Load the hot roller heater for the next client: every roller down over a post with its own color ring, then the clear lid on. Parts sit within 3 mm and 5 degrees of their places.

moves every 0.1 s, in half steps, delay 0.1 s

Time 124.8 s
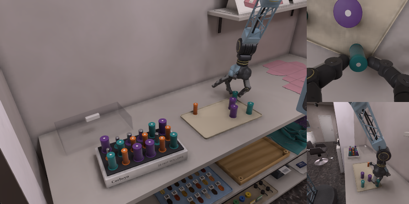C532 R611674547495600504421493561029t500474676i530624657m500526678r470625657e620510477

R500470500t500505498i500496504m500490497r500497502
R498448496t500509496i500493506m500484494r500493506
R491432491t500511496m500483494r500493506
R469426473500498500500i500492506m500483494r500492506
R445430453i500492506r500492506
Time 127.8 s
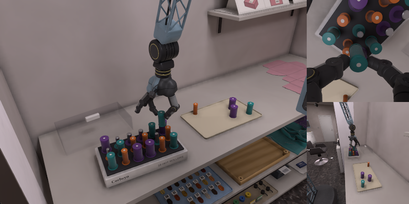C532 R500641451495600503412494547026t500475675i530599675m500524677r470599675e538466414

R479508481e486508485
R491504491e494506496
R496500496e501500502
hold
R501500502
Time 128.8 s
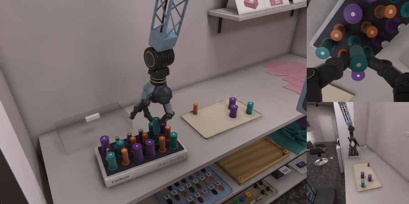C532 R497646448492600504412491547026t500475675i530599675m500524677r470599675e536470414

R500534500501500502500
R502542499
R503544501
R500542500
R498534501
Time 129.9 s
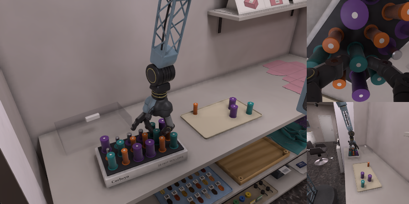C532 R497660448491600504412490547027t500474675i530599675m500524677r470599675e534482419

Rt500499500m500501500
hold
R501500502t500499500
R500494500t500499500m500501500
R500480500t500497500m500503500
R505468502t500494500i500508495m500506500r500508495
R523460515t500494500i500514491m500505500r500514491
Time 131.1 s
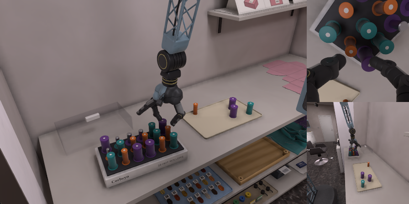C532 R512650460492600505412491547044t500465676i530622660m500532678r470622660e548472430

R589500565
R589502565i500504496r500504497
R587502566499500498500i500503497r500502498
R586504564i500503497
R586506564i500503497
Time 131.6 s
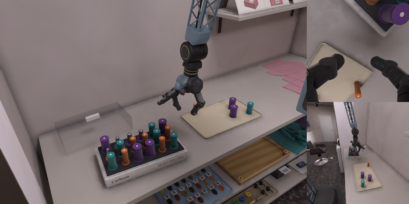C532 R535651477493600504412492547046t500464676i530620661m500533678r470624658e566472446

R587508566i500503497r500502498
R587508566i500506494
R587508566e565514541
R586510564e564516538
R586512564499500498500e565520537
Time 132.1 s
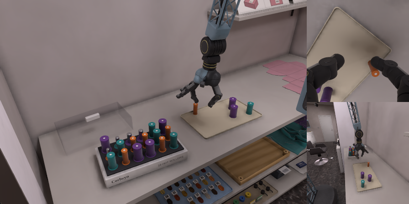C532 R558653495493600504412492547046t500464676i530619662m500533678r470623659e585475459

R586514564
R586514564
R586516564
R585518563
R585522563
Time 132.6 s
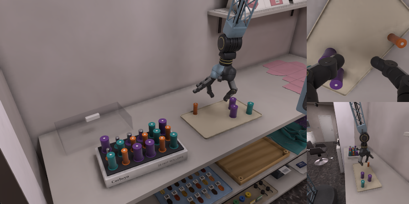C532 R581657513493600503412493547046t500464676i530619662m500533678r470623659e604482468

R582526562
R572526555
R559526542501500497500
R539524530
R522520518
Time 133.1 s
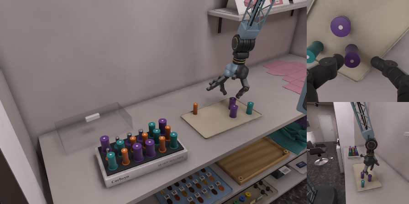C532 R600664527494600502412494547046t500464676i530619662m500533678r470623659e617492473

R511510508
hold
hold
hold
R498516501
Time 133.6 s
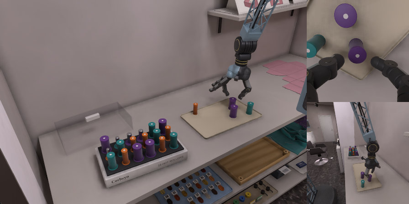C532 R602666528494600503412494547046t500464676i530619662m500533678r470623659e618494474

R498532501
R497536499
R498528501t500501500m500499500r500502498
R500518500t500504500m500496500
hold
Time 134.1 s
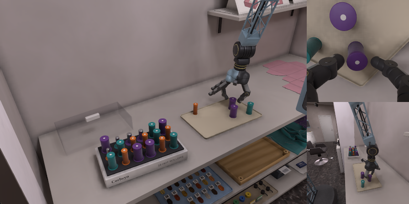C532 R602673529494600503412494547046t500464676i530619662m500533678r470622659e618500475

R501502497t500504500m500496500
R499502498t500504500m500496500
Rt500504500m500496500
R500496500t500504500m500496500
R502484499t500499500m500499500
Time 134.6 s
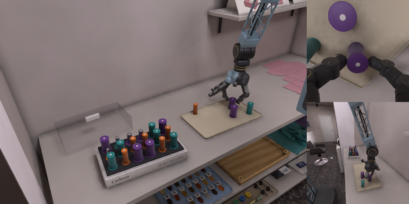C532 R602674529494600503412494547035t500469676i530619662m500528678r470622660e618500475

R499470498t500503499i500504496m500493498r500502498
R496446497t500508498i500501499m500486496r500498502
R488428495t500512496i500496503m500483494r500494505
R464424478i500494504m500485495r500492507
R436430461t500512497i500495504m500484495r500491507
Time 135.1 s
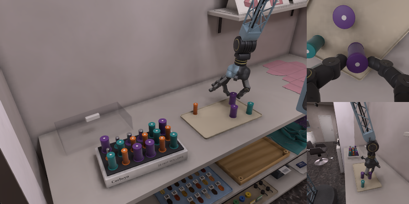C532 R600661528494600504412493547032t500470675i530614666m500525677r470618663e616487472

R415442451i500497502r500493505
R408454445r500495503e425450466
R405466445i500499500r500497502e422460465
R403472445i500498501r500496502e424466464
R403476444i500496503r500495503e424474464
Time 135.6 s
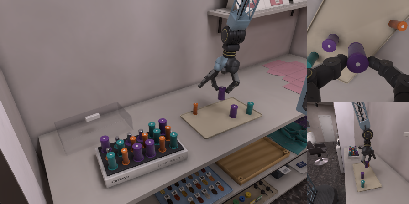C532 R577648514494600504412493547032t500471675i530608670m500526678r470609670e597473462

R403480441i500494503e425476462
R402482442i500496502r500495503e426480459
R402484442i500500499e425484457
R402486442i500497501e426486454
R402486442i500495502e428488453
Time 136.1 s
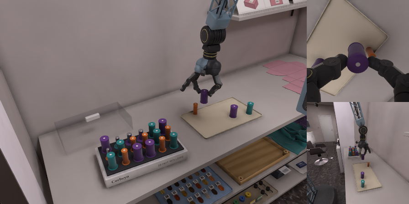C532 R551643498495600503412494547032t500471675i530603672m500526678r470602674e576468451

R402488442i500493503e428492451
R402490442i500494503e429494448
R402492442e431500447
R402494442e432500445
R402494442e432506445
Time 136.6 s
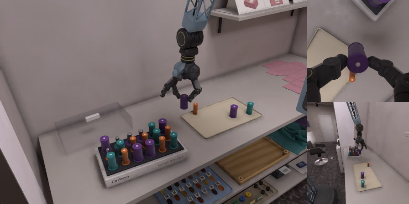C532 R525640482495600503412494547032t500471675i530595676m500526678r470601674e557467436

R402496442e436506443
R401498440e437510442
R401500440e439514441
R402500442e441518440
R405502445e446520442
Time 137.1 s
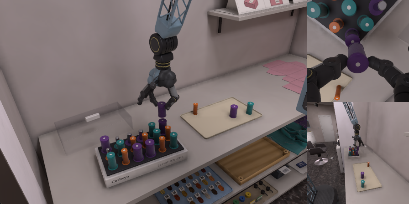C532 R498640467495600503412494547032t500471675i530595676m500526678r470601674e541470420

R417506450e453522452
R433510460e462522461
R453508474e476516474
R473508482e486512485
R489504492e495504494
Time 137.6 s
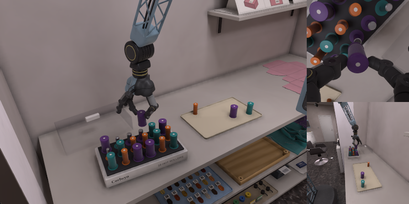C532 R480642456495600504412494547032t500471675i530595676m500526678r470601674e531476411

Re500500500
hold
hold
R501512502499500503500
R499524503
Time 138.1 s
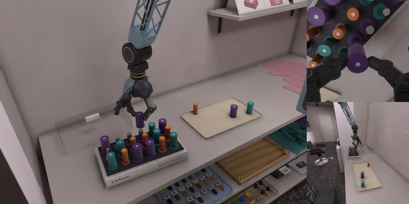C532 R479642455495600504412493547032t500471675i530595676m500526678r470601674e532476411

R499530503
R501528502
R502534499
R501540502
R501546502
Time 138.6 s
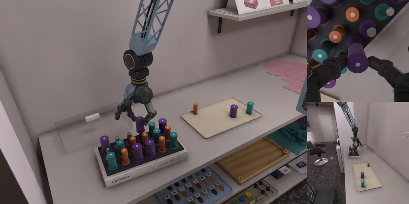C532 R479651455494600503412493547032t500471675i530595676m500526678r470601674e530484414

R500542500
R500534500
R500522500
R501512502
hold
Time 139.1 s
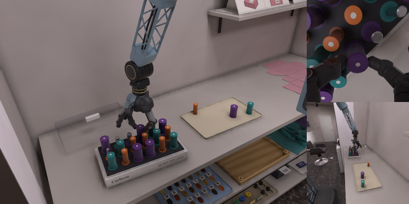C532 R479660455494600503412493547032t500471675i530595676m500526678r470601674e528491416

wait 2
Rt500508498m500487496
R501502502t500503499m500496499
Rt500499500m500501500
hold
R500500500t500499500m500501500
R500494500t500499500m500501500
R500480500t500497500m500503500
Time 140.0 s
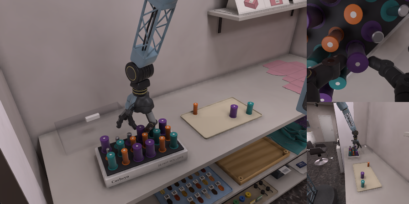C532 R479660456494600503412493547035t500469676i530595676m500527678r470601674e529490416

R505466502t500494500i500510495m500506500r500508495
R525460510i500517491r500513491
R548462521t500497500i500519489r500514491
R574472532i500516489m500502500r500514490
R590482542i500512491r500511491
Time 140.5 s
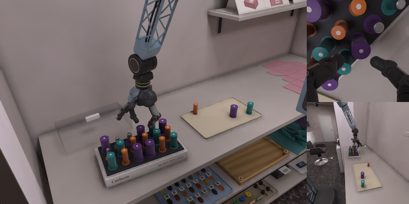C532 R486652458493600504412493547047t500463676i530612667m500533678r470614666e535480419

R598492545i500510492r500507494
R598496545i500507494r500505496
R600502544
R598502545
R598504545r500502498
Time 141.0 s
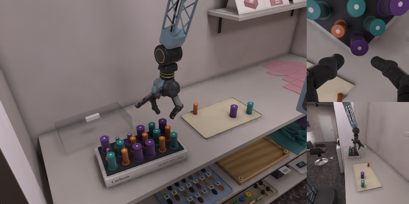C532 R512650470493600503412493547047t500463676i530624658m500534678r470623658e551475435

R598504545
R600506544
R600508544e564498547
R597508543e565502546
R597510543
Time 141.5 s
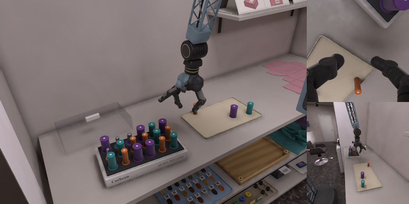C532 R538652483493600503412493547047t500463676i530624657m500534678r470625657e569474449

R598510545
R598512545
R597514543
R597516543
R597516543
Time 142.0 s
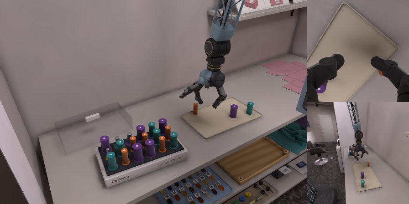C532 R564655494493600503412493547047t500463676i530624657m500534678r470625657e590476461

R597518543
R596522544
R594524540
R583526537
R566526530501500497500
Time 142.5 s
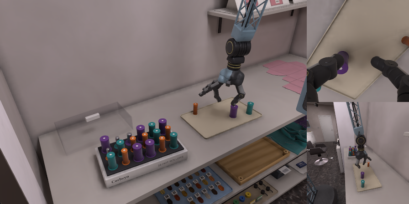C532 R590661506493600503412493547047t500463676i530624657m500534678r470625657e611482469

R544524521
R524520513
R512512505
hold
hold
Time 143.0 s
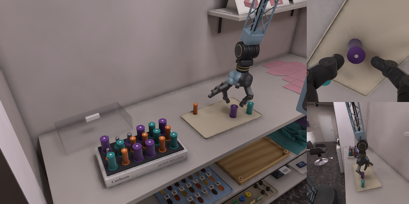C532 R599666510494600503412494547047t500463676i530624657m500534678r470625657e615487471

hold
hold
R502516499
R501532497
R501536497
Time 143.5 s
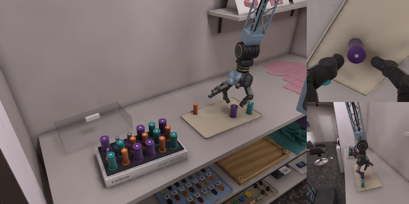C532 R599668510494600503412494547047t500463676i530624657m500534678r470625657e615490472

R500528500t500501500m500499500
R500516500t500505500m500495500
R500508500
Rt500505500m500495500
R500502500t500505500m500495500
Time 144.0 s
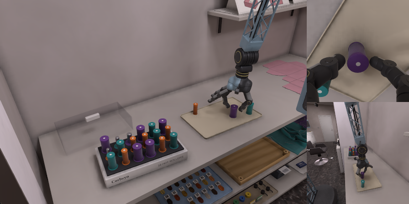C532 R599673510494600503412494547039t500467676i530624657m500530678r470625657e615494473

Rt500505500m500495500
R499496498t500501500m500499500
R499486498t500503499i500499501m500494498r500498502
R500472500t500507498i500493506m500487496r500493506
R499450498t500511497m500482494
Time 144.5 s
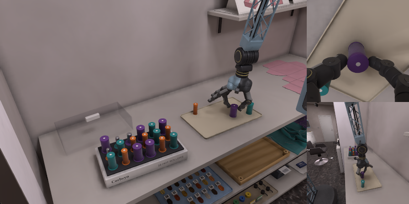C532 R598671509494600503412494547034t500470676i530623658m500527678r470623659e615491473

R491432496i500492506r500493506
R465426484t500512497i500492506m500483495r500492506
R439430472i500492506r500492506
R418444465i500492505r500492506
R411456462i500492505r500492505
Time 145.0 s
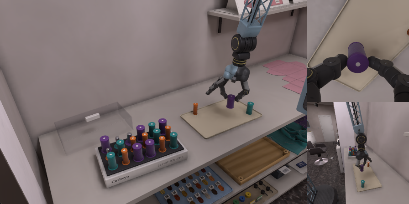C532 R587653504494600503412493547032t500471676i530611668m500526678r470611668e606475465

R408466459i500492505m500482494
R405470458i500492505r500497502
R402476455i500492505r500496502e420478462
R403478457e421482459
R403482457e423486458
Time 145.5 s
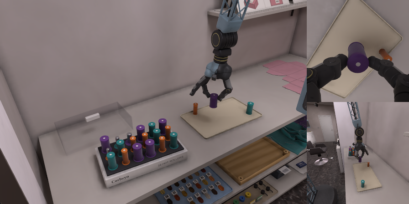C532 R562646493495600503412494547032t500471676i530599675m500526678r470603673e586467455

R404484456i500499500r500497502e427488456
R404486456r500496502e428492455
R403486457e429494453
R400486456i500498500r500499500e430496450
R402488455i500497501r500499500e432498449
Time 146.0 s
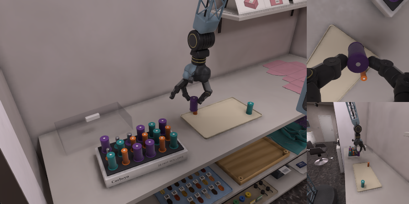C532 R536642481495600503412494547032t500471676i530597675m500526678r470598675e566465442

R404492456e434502448
R403492457r500497501e436504447
R402492455e437508446
R402494455501500502500e439510445
R403496457e442514446
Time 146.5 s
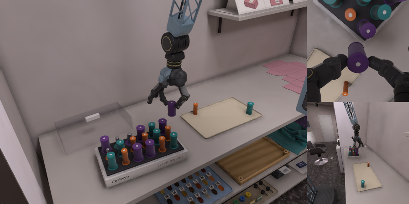C532 R510640469495600503412494547032t500471676i530595676m500526678r470596676e549467428

R403496457e445516447
R404498456e446520446
R402500455
R402502455
R405504458
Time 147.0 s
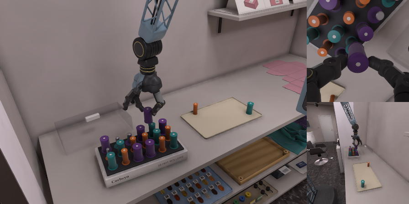C532 R483640457495600503412494547032t500471676i530595676m500526678r470596676e534473413

R418506465
R434508470
R456508479
R473506487
R488504495
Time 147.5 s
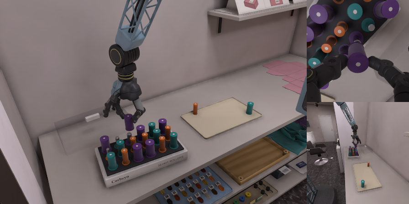C532 R467642450495600504412494547032t500471676i530595676m500526678r470596676e527480405

hold
hold
hold
hold
R500512500
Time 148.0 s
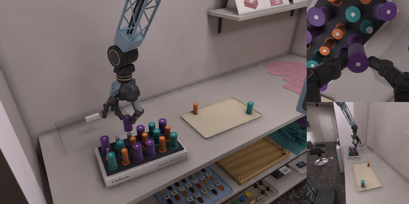C532 R467642450494600504412493547032t500471676i530595676m500526678r470596676e527480405

R501524502
R501530502
R501528502499500503500
R502534499
R502540499
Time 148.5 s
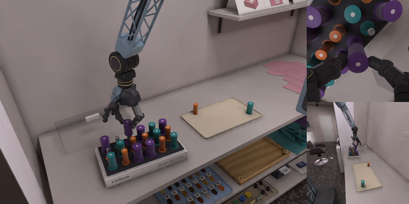C532 R467650450493600503412493547032t500471676i530595676m500526678r470596676e526486408

R500546500
R498542501
R503534501
R501522502
R501512502
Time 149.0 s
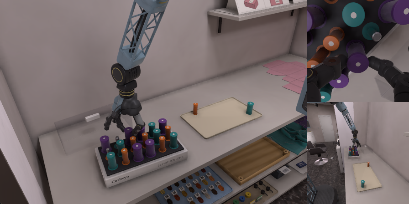C532 R467660450493600503412493547032t500471676i530595676m500526678r470596676e524494409

hold
hold
R500500500t500509497m500487496r500499500
R500502500t500503499m500495499
Rt500499500m500501500r500501500
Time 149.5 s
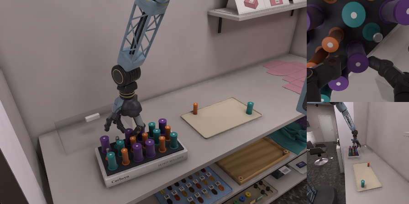C532 R467660450493600503412492547032t500470676i530595676m500526678r470595676e524495409

R501500502r500501500
R501498502t500499500m500501500
R500494500t500499500
R500480500t500497500m500503500
R504466500t500494500i500510495m500506500r500509495
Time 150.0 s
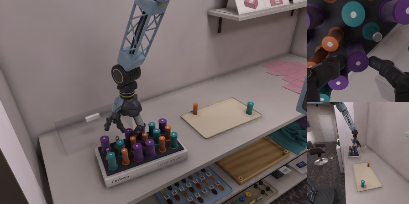C532 R467659450493600503412492547037t500468676i530595676m500528678r470596676e524493409

R524456508t500494500i500517491r500517490
R547454519t500499500i500517490m500501500r500517490
R574464532499500498500t500502500i500516489r500516489
R591478539t500503500i500514489r500512491
R598488540i500511492r500510492e545462545
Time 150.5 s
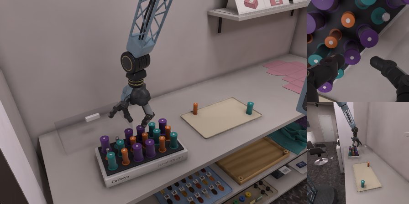C532 R481649456493600503412493547043t500465676i530617663m500532678r470617663e532480415

R601492541i500507494r500507495
R602496543r500504497
R602500543i500501499
R602500543
R601502541r500502498
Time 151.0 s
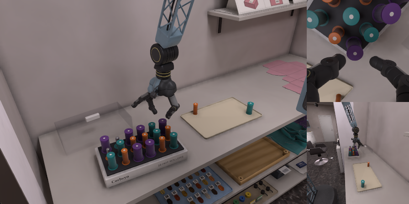C532 R508648468493600503412493547042t500466676i530625657m500531678r470622660e547473430

R601504541r500504496
R601504541
R601506541
R602506543
R601508541r500503497
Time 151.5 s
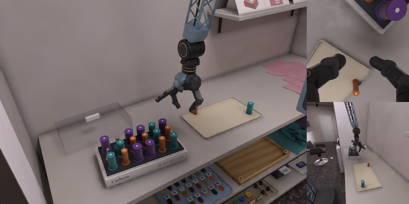C532 R535649479494600503412493547042t500466676i530625657m500531678r470622660e565471445

R600508544
R601510541
R601510541
R601510541
R601512541r500503497
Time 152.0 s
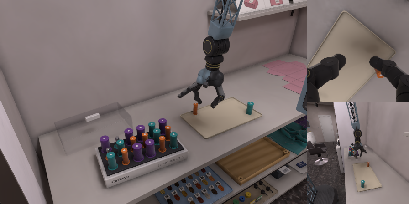C532 R562652490494600503412493547042t500466676i530625657m500531678r470621660e586472458

R601514541
R602514543
R600514544r500503497
R599516542
R600518539r500503497
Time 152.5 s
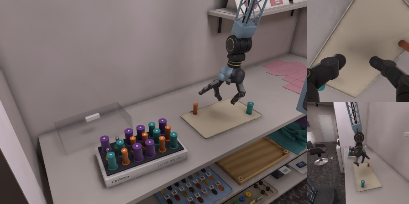C532 R589656502493600502412493547042t500466676i530625657m500531678r470619662e609476467

R600518539r500503497
R600522539r500503497
R597524538r500506494e568530515
R585526536e555530513
R568526529e547530510
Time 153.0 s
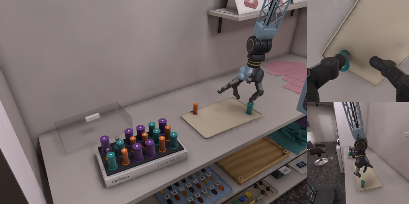C532 R615662512493600502412493547042t500466676i530625657m500531678r470618663e630484472

R546522520e535524507
R528518511e521520505
R512510505e508510503
Re501504502
hold
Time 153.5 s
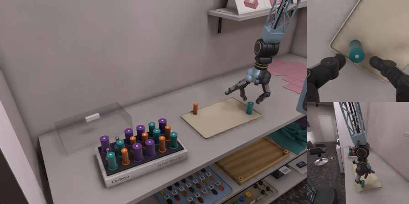C532 R622666515493600502412493547042t500466676i530624657m500531678r470619662e635488473

hold
R499518498
R499532498
R501536497
R500526500502500499500t500502500m500498500
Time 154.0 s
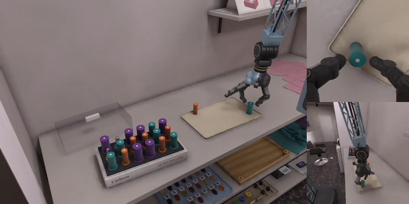C532 R622671515493600502412493547042t500466676i530624657m500531678r470619662e635493474

R500516500t500505500m500495500
R500508500t500505500m500495500
R500504500t500505500m500495500
Rt500505500m500495500
Rt500505500m500495500
